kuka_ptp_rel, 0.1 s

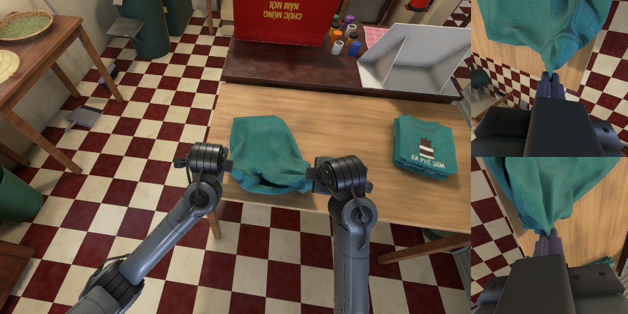R joints 17 -2 -6 108 -15 -100 -70, 565 -183 923, 43 0 -90, 90 -1 43, 5. L joints 25 8 -36 104 37 -101 -94, 561 103 924, 43 -1 -90, -90 6 -43, 5. Torso joints 406. Base. Head 8 58. Camera 228 10 1525, 53 7 -85, 14 -99 0

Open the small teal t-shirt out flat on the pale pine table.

R: PTP_REL {A1 0.40, A2 0.16, A3 0.01, A4 1.16, A5 -0.03, A6 0.46, A7 0.10}
R: GRIP(6.8)
L: PTP_REL {A1 1.25, A2 0.99, A3 -1.09, A4 0.92, A5 1.64, A6 0.29, A7 0.08}
L: GRIP(6.7)
